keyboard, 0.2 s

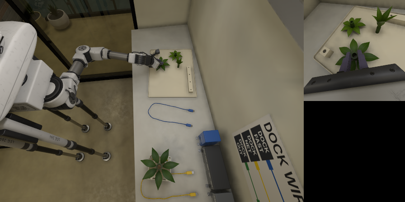R 18 863 728, 57 68 47, 63 1 -78, 21. Base. Camera 906, -5 90 43, 100 5 0

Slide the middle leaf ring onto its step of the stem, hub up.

> d1 r27 s15 e4 x21
